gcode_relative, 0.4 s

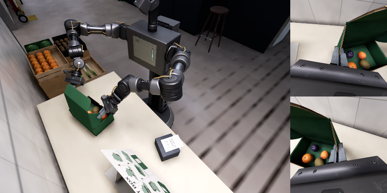R 664 -178 175, 72 32 -61, 45 -89 5, 3. L 650 102 177, 75 -26 -61, -37 -93 -6, 3. Base. Camera 849 628 921, -50 -43 -75, -66 75 1

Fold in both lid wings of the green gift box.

T1 G91 G1 X-20.5 Y20.7 Z-15.0 A3.5 B0.7 C-22.0 S4.6
T2 G91 G1 X-18.1 Y-22.8 Z-14.3 A-3.8 B0.4 C22.2 S4.6
